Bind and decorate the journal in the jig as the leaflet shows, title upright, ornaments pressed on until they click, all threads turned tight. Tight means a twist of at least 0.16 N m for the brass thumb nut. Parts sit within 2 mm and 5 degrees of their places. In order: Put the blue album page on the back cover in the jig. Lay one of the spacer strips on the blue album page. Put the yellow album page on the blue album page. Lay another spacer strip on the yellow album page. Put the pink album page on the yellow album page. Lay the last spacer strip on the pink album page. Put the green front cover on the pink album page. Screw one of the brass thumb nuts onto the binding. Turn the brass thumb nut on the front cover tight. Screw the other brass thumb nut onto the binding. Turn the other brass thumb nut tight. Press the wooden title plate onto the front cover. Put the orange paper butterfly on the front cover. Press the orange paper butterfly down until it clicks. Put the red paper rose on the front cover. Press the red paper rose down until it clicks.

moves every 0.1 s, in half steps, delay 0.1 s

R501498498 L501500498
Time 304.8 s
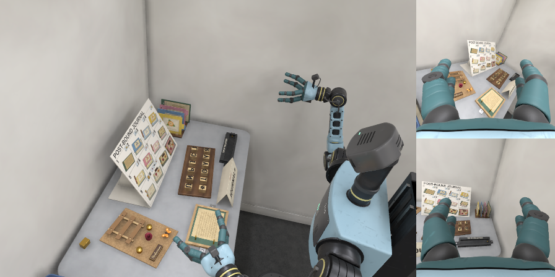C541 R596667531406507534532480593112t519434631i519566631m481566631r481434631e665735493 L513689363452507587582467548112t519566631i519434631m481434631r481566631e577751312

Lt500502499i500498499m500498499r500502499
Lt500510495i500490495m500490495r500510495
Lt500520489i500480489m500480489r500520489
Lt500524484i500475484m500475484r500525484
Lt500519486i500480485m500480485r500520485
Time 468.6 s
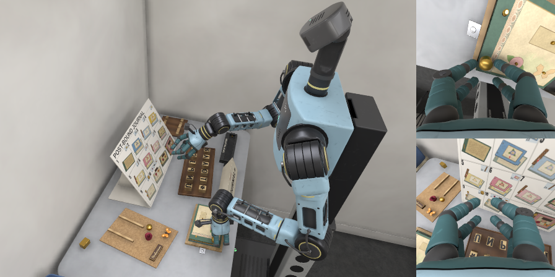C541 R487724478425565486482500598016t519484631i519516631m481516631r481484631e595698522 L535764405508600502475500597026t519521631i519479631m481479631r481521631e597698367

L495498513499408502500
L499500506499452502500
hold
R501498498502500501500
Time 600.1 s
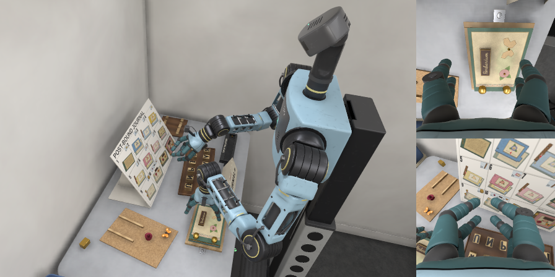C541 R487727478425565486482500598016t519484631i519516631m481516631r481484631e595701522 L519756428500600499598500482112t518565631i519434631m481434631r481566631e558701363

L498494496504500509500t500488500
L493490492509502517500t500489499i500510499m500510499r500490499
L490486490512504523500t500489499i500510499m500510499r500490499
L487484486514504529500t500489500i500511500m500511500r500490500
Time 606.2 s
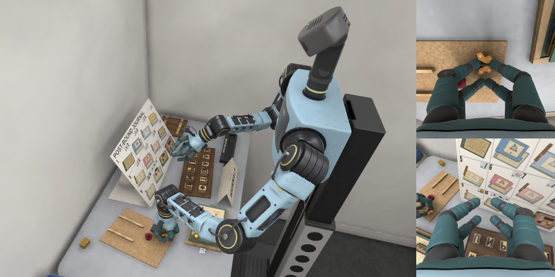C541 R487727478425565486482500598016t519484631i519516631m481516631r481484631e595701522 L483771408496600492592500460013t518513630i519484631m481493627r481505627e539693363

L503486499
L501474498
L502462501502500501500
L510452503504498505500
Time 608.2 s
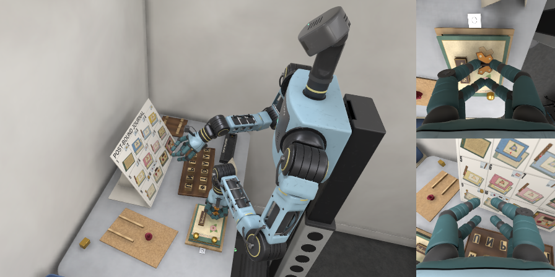C541 R487727478425565486482500598016t519484631i519516631m481516631r481484631e595701522 L532761430497600492598501482013t518514630i519485631m481493627r481505627e561702363

hold
hold
hold
L501502498499500502500
L503504499497498501500
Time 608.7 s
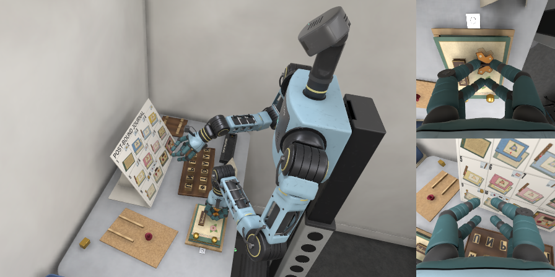C541 R487727478425565486482500598016t519484631i519516631m481516631r481484631e595701522 L532762430498600492598500482013t518514630i519485631m481493627r481505627e561702363

L503504499
L503502499
L501502498
L501502498
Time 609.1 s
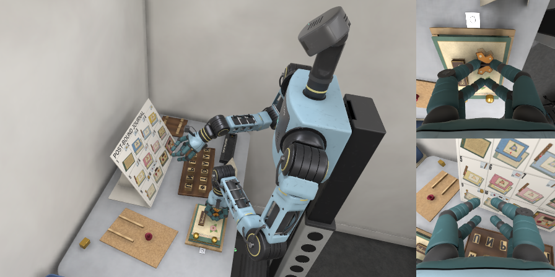C541 R487727478425565486482500598016t519484631i519516631m481516631r481484631e595701522 L532763430498600491599500483013t518514630i519485631m481493627r481505627e562702364

L503504499
L503504499
L503506499
L500506500
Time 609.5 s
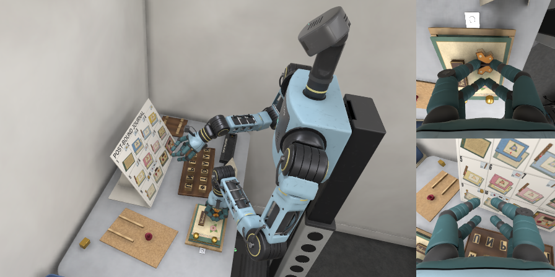C541 R487727478425565486482500598016t519484631i519516631m481516631r481484631e595701522 L532764430498600491599500483013t518514630i519485631m481493627r481505627e562702364

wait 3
Lt500492497i500512496m500505498r500495498
Lt500497499i500504499m500502499r500498499
Lt500501500i500499500m500499500r500501500
Lt500503500i500497500m500497500r500503500
Lt500505500i500495500m500495500r500505500
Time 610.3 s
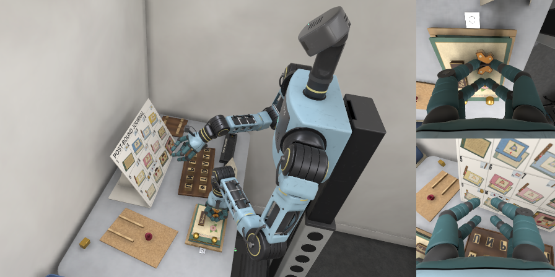C541 R487727478425565486482500598016t519484631i519516631m481516631r481484631e595701522 L532764430498600491599500483015t518515631i519483631m481492628r481506628e562702364

L503500499
Lt500502500i500498500m500495501r500506501
Lt500501500m500494502r500508502
Lm500494503r500508503
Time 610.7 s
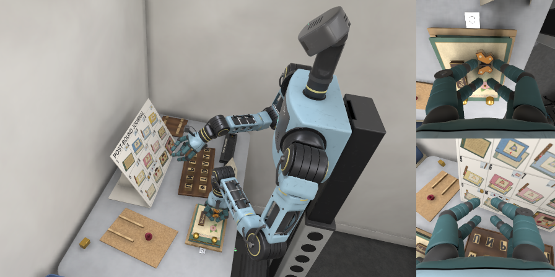C541 R487727478425565486482500598016t519484631i519516631m481516631r481484631e595701522 L532764430498600491599500483024t518520631i519479631m481488628r481511628e562702364

Lt500501500m500494502r500507502
Lr500505502
L501498498m500497501
L501496498m500498501r500502501
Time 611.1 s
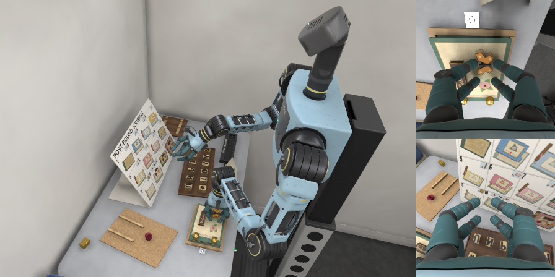C541 R487727478425565486482500598016t519484631i519516631m481516631r481484631e595701522 L532764430498600491599500483025t518520631i519479631m481481630r481519630e562702364

L501492498
L503486499r500501500
L503480499
L502478501e491498495
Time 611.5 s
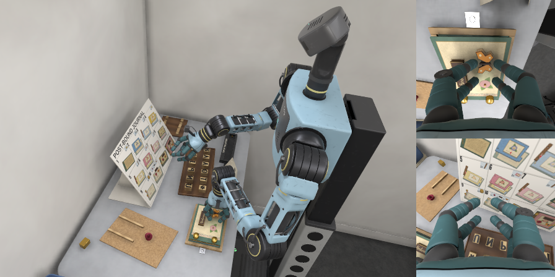C541 R487727478425565486482500598016t519484631i519516631m481516631r481484631e595701522 L532763430498600491599500483025t518521631i519479631m481480631r481520631e562702364

L500480500
L500484500
hold
hold
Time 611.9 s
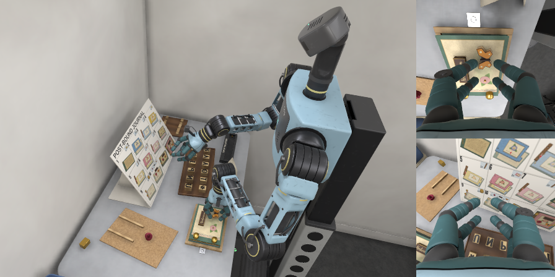C541 R487727478425565486482500598016t519484631i519516631m481516631r481484631e595701522 L532760430498600491599500483025t518521631i519479631m481479631r481521631e561702363

hold
hold
Lt500496501i500505500m500505500r500495500
hold
Lt500496500i500505500m500505500
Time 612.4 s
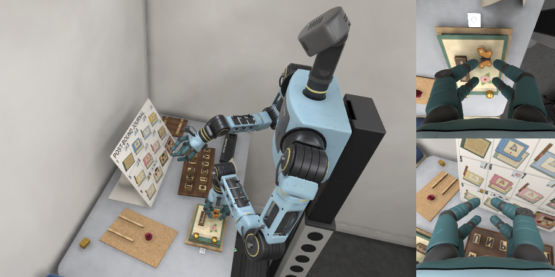C541 R487727478425565486482500598016t519484631i519516631m481516631r481484631e595701522 L532759430498600491599500483022t518519631i519481631m481481631r481519631e560702363

Lt500494500i500505500m500505500r500495500
Lt500494500i500505500m500505500r500495500
Lt500495500i500505500m500505500r500495500
Lt500494500i500505500m500505500r500495500
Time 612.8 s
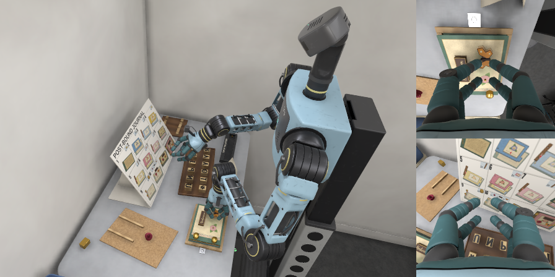C541 R487727478425565486482500598016t519484631i519516631m481516631r481484631e595701522 L532759430498600491599500483009t518512631i519487631m481487631r481513631e560702363

Lt500494500i500505500m500505500r500495500
Lt500495500i500505500m500505500r500495500
Lt500496500i500505500m500505500r500495500
Lt500499500i500501500m500501500r500499500
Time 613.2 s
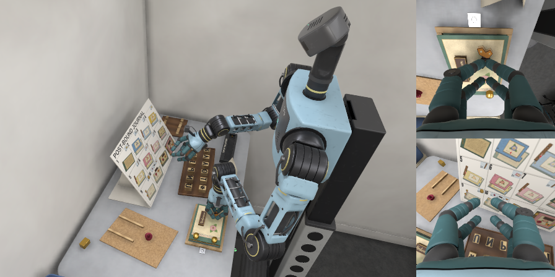C541 R487727478425565486482500598016t519484631i519516631m481516631r481484631e595701522 L532759430498600491599500483000t518506631i519492631m481492631r481508631e560702363

Lt500490496i500514494m500513494r500487494
L501500498t500486493i500520489m500520489r500481490
L501502498t500484491i500523486m500523486r500478487
Lt500491496i500513493m500512494r500488494
Lt500498499i500504498m500503499r500497499
Li500504498
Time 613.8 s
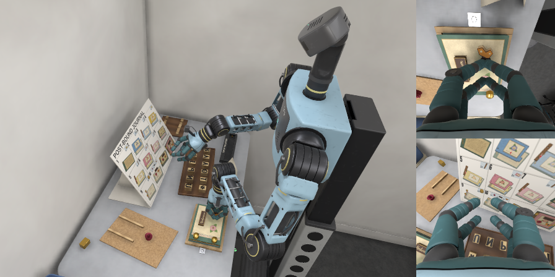C541 R487727478425565486482500598016t519484631i519516631m481516631r481484631e595701522 L532760430498600491599500483000t518504631i519493631m481495631r481506630e560702363

L500500500503500499500t500498499i500504498m500503498r500498498
L500502500r500497498
L500504500t500498498
L503506499i500504498
L503508499
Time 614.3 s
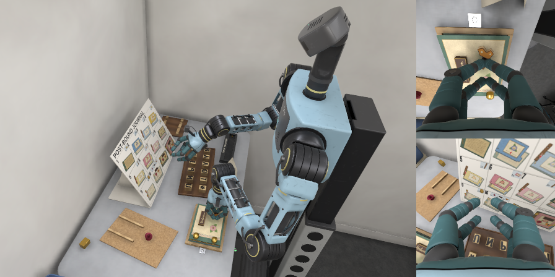C541 R487727478425565486482500598016t519484631i519516631m481516631r481484631e595701522 L532760430498600492599500483000t518505631i519492631m481494631r481507630e561702363

L503510499t500498499
L503512499
L503514499
L501518498t500486493i500520488m500520488r500480488
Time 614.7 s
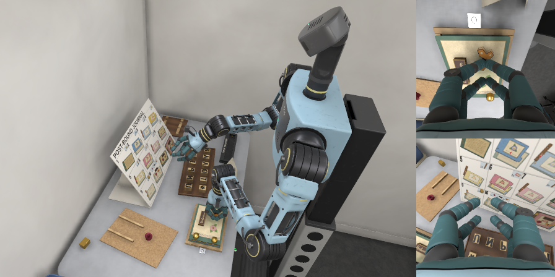C541 R487727478425565486482500598016t519484631i519516631m481516631r481484631e595701522 L532761430498600492599500483000t518506630i519493630m481494630r481507630e561702363

L501520498t500476484i500535473m500535473r500465473
L501524498t500470478i500541463m500541463r500459463
hold
L501524498i500540465
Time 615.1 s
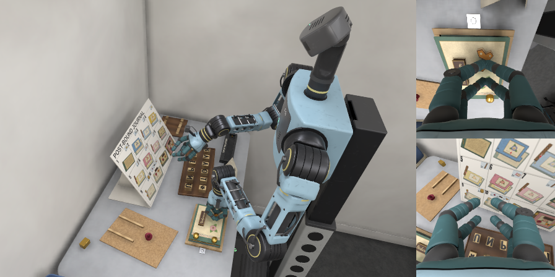C541 R488727478425565486482500598016t519484631i519516631m481516631r481484631e595701522 L532762430498600493599501483000t518504629i519495629m481496629r481505629e561702363

Lt501471480
Lr500460464
Li500541465
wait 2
L501514498t500475483i500537470m500536469r500464469
L499502497t500493495i500517489m500517488r500483488
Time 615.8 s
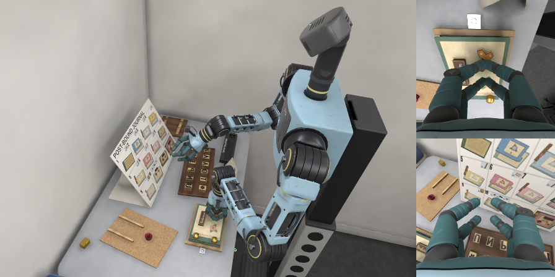C541 R488727478425565486482499598016t519484631i519516631m481516631r481484631e595701522 L532762430498600494599501483000t518504629i519495629m481496630r481505629e561702363

L497480498495502501500t500515502i500489501m500488500r500511500
L490458494497506505500t500524503i500478503m500477502r500522502
L470438488504516514500t500521502i500478503m500478502
L450434478508528523500r500516502
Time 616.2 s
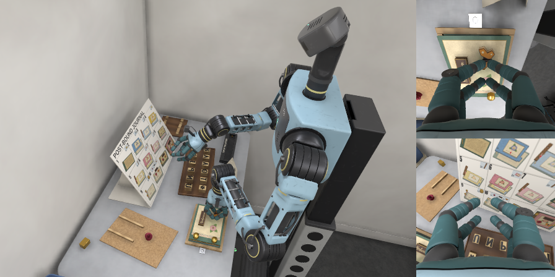C541 R487727478425565486482500598016t519484631i519516631m481516631r481484631e595701522 L531759430497600493598501482010t518515630i519489629m481488629r481512629e560702362

L419442468509542533500
L396454459509552540500
L377468453505558540500
L369480451498560536500
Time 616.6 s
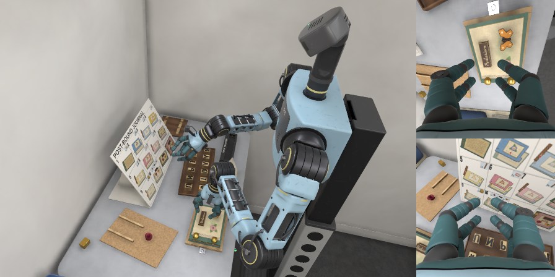C541 R488727478425565486482500598016t519484631i519516631m481516631r481484631e595701522 L518749425480598500590519462038t518528631i519473631m481473631r481527631e555697353

L365492451489560528500
L363500450481560521500
L362512451473556510500
L364522452468554500500
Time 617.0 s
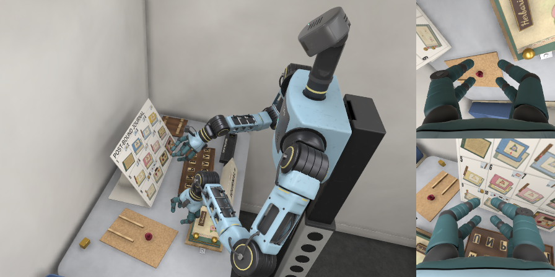C541 R487727478425565486482500598016t519484631i519516631m481516631r481484631e595701522 L495747417464593507566530432039t518528631i519473631m481472631r481527631e547688344

L372534457465548489500
L386544462465542485500
L411552470470532483500
L438552479476522486500
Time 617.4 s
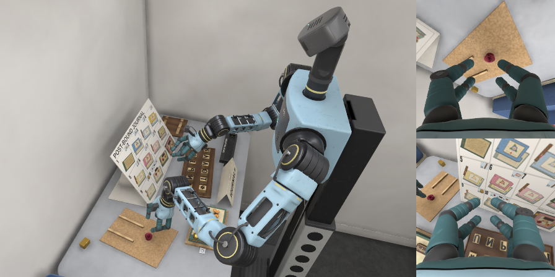C541 R487727478425565486482500598016t519484631i519516631m481516631r481484631e595701522 L472753409468595498543513411039t518528631i519473631m481472631r481527631e535684351

L469544489486514492500
L489534496493506496500
hold
hold
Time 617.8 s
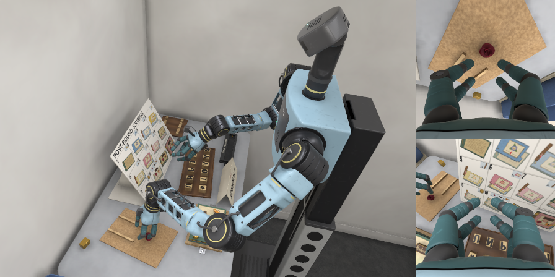C541 R487727478425565486482500598016t519484631i519516631m481516631r481484631e595701522 L463761406474596491533500406039t518528631i519473631m481472631r481527631e530684359

hold
hold
L504504498500486500500
L506510497499470502500
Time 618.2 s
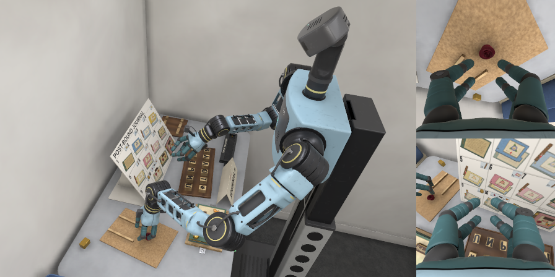C541 R487727478425565486482500598016t519484631i519516631m481516631r481484631e595701522 L463762406474596491534500406039t518528631i519473631m481472631r481527631e530685360

L507518495499450502500e498508529
L508526493499442502500
L508528493500448500500
L506528497500464500500
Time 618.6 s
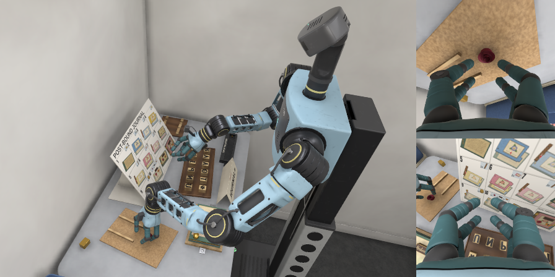C541 R487727478425565486482500598016t519484631i519516631m481516631r481484631e595701522 L464765405477596484559500419039t518528631i519473631m481472631r481527631e530686364

L505522499
L504516498
L503508499
hold
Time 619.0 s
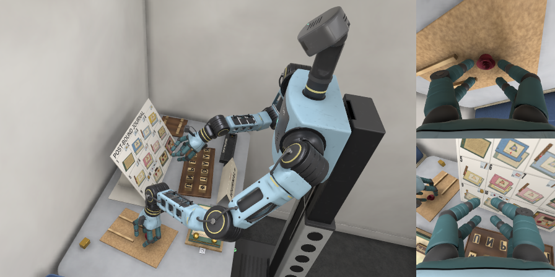C541 R487727478425565486482500598016t519484631i519516631m481516631r481484631e595701522 L465769404480596481568500426039t518528631i519473631m481472631r481527631e530687368

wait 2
Lt500489500i500512500m500512500r500488500
hold
Lt500492500i500508500m500508500r500492500
Lt500498499i500506498m500505498r500495498
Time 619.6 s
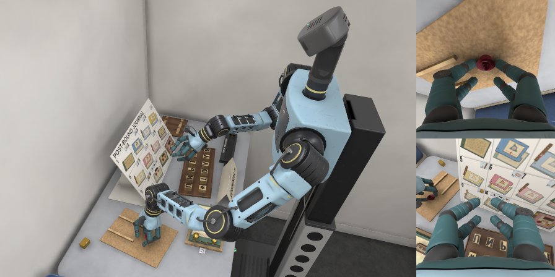C541 R487727478425565486482500598016t519484631i519516631m481516631r481484631e595701522 L465769404479596481567500426025t518520631i519479632m481479631r481520631e530687368

Lt500495498i500511496m500507497r500492497
hold
Lt500493498i500511497m500507498r500493498
hold
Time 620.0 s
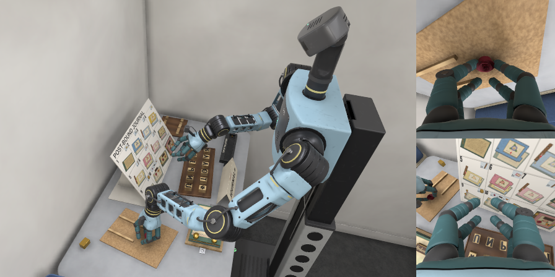C541 R487727478425565486482500598016t519484631i519516631m481516631r481484631e595701522 L465769404479596481567500426022t518519631i519481631m481487629r481512629e530687368

hold
Lt500493499
hold
hold
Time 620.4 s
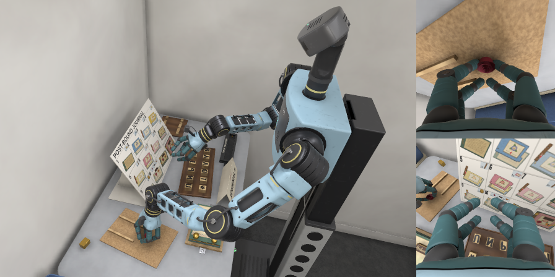C541 R487727478425565486482500598016t519484631i519516631m481516631r481484631e595701522 L465769404479596481567500426019t518518630i519483631m481491628r481509628e530687368

L500492500
L501486498
L501474498
L503464499
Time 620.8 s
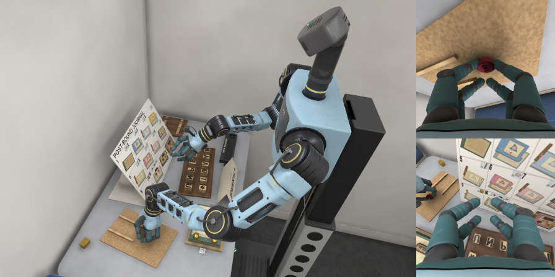C541 R487727478425565486482500598016t519484631i519516631m481516631r481484631e595701522 L465769404479596481567500426019t518518631i519482631m481491628r481509628e530687368

L508456502502502504500
L515452502504506509500
L531452506509516517500
L546452508515526527500
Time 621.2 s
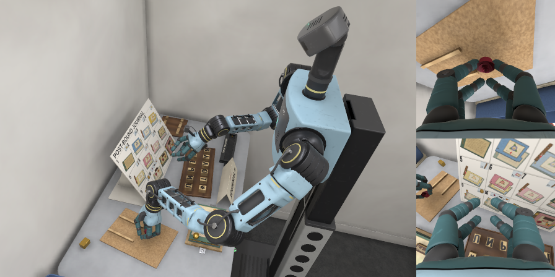C541 R487727478425565486482500598016t519484631i519516631m481516631r481484631e595701522 L465762404477596483567502425019t518518631i519482631m481491628r481509628e531686363

L567456511519536536500
L583460515522544542500
L599464520519550543500
L612470525514552540500
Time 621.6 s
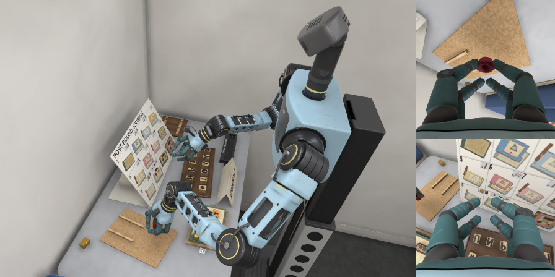C541 R487727478425565486482500598016t519484631i519516631m481516631r481484631e595701522 L474754406457590498549521416019t518518631i519482631m481491628r481509628e540685346

L626476530505554532500
L634484532494554522500e545478454
L636494536483552506500e525488477
L633506534473548491500
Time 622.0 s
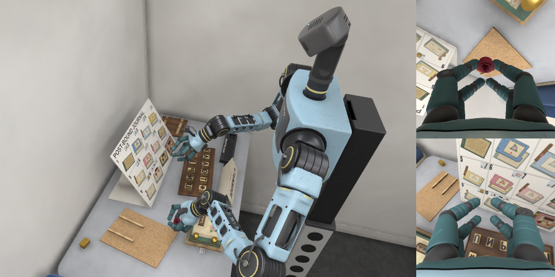C541 R487727478425565486482500598016t519484631i519516631m481516631r481484631e595701522 L494749411442580518515532406019t518518631i519482631m481491628r481509628e551681333

L624516534464542475500
L611526531461538464500
L591534526462530462500
L569540521469522466500
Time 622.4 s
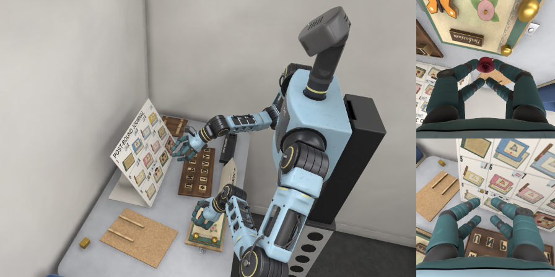C541 R487727478425565486482500598016t519484631i519516631m481516631r481484631e595701522 L516751416455588516492514401019t518518631i519482631m481491628r481509628e552683335

L544542511479514476500
L527538506488508484500
L512530502
L506520501
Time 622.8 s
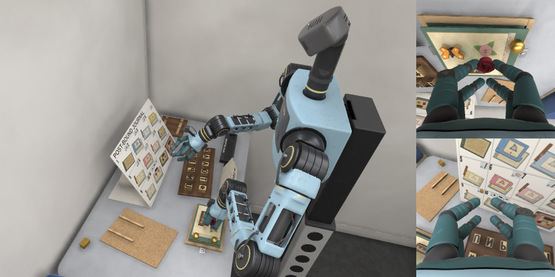C541 R487727478425565486482500598016t519484631i519516631m481516631r481484631e595701522 L525758419471596506483501401019t518518631i519482631m481491628r481509628e550688342

L503512499
hold
hold
hold
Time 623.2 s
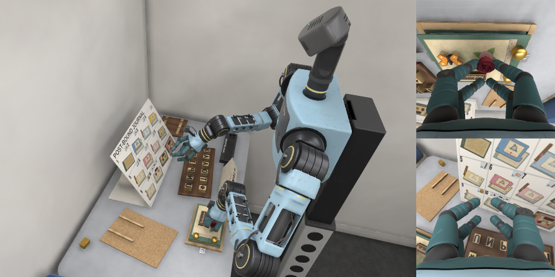C541 R487727478425565486482500598016t519484631i519516631m481516631r481484631e595701522 L526761419473596505483501402019t518518631i519482631m481491628r481509628e550688343

L502506501497502501500
L502510501496502502500
L502510501
L502506501
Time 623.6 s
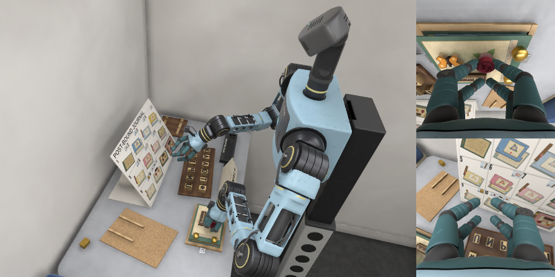C541 R487727478425565486482500598016t519484631i519516631m481516631r481484631e595701522 L526762419472596504482499402019t518518631i519482631m481491628r481509628e550689343

L502504501
hold
L503504499
L501504498
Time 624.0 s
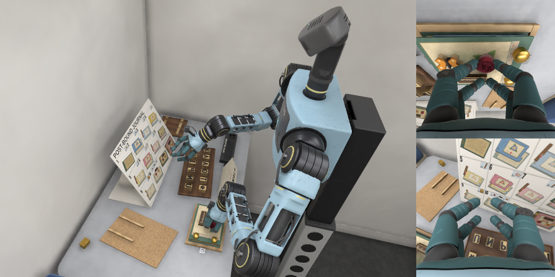C541 R487727478425565486482500598016t519484631i519516631m481516631r481484631e595701522 L526763419472596504482499402019t518518631i519482631m481491628r481509628e550689344

L501506498
L501508498
hold
L501508498
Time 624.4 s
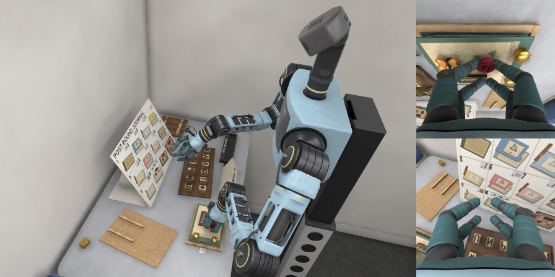C541 R488727478425565486482500598016t519484631i519516631m481516631r481484631e595701522 L526763419472596505482499402019t518518631i519483631m481491628r481509628e550689344

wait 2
L501506498
L501504498
L501500498
L501496498
L501494498
hold
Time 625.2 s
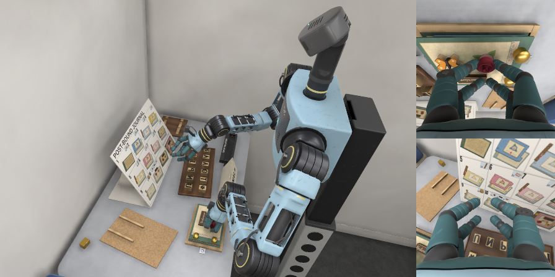C541 R487727478425565486482500598016t519484631i519516631m481516631r481484631e595701522 L526763419472596504482499402019t518518631i519482631m481491628r481509628e550689344

L502494501
hold
hold
hold
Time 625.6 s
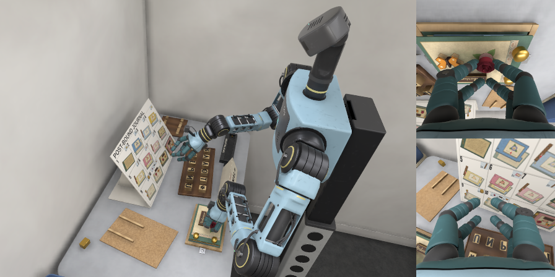C541 R487727478425565486482500598016t519484631i519516631m481516631r481484631e595701522 L526763419472596504482499402019t518518631i519482631m481491628r481509628e550689344

L504500498502498501500
L505502496502496504500
hold
hold
L503502499
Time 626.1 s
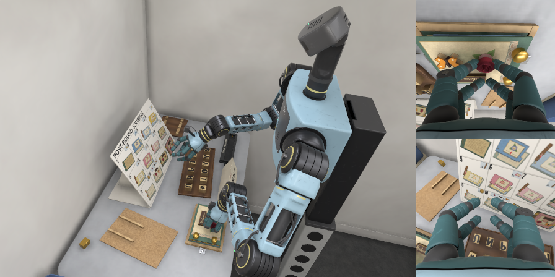C541 R487727478425565486482500598016t519484631i519516631m481516631r481484631e595701522 L526763419470595505483500401019t518518631i519482631m481491628r481509628e551689343

hold
L503504499
L502504501t500493497i500509497
L502506501
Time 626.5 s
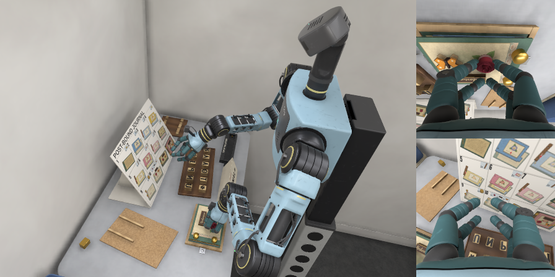C541 R487727478425565486482500598016t519484631i519516631m481516631r481484631e595701522 L526763419470595505483500401019t518518631i519482631m481491628r481509628e551689343

L503508499
hold
L501506498500500500500
hold
